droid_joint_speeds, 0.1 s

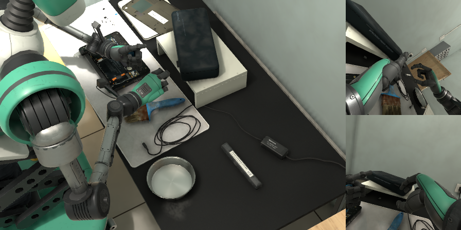R joints 29 23 -55 105 111 36 -69, 534 52 146, 57 48 -67, 79 -7 61, 32, tips 15 23 125, 24 70 125, 6 70 125, -10 40 66, -21 39 59. L joints 46 51 -62 72 6 58 123, 500 151 131, -18 -98 4, -98 18 -2, 0, tips 67 -94 80, 23 -42 60, 5 -41 60, -12 -35 47, -29 -43 56. Torso joints 6. Camera 126 -988 1412, 24 56 -79, 88 -47 -6

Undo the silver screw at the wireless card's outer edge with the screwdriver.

[0.00, 0.00, 0.00, 0.00, 0.00, 0.00, 0.00, 0.67, 0.000, 0.000, 0.000, 0.000, 0.000, 0.000, 0.000, 0.000, 0.000, 0.000, 0.000, 0.000, 0.000, 0.000, 0.000, 0.46, -0.17, -0.31, -0.52, -0.52, 0.69, 0.42, 1.00, 0.000, 0.000, 0.000, 0.000, 0.000, 0.000, 0.000, 0.000, 0.000, 0.000, 0.000, 0.000, 0.000, 0.000, 0.000, 0.000]
